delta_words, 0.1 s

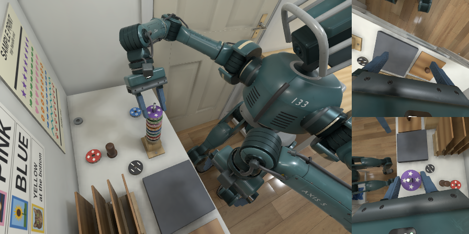R -15 406 347, 31 84 -45, -83 1 -56, 52. L 192 470 152, 0 100 0, 61 0 -79, 110. Base. Camera 637, 10 77 62, 99 -13 0

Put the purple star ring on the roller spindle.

R right 0 open 10 L right 0 B500500500
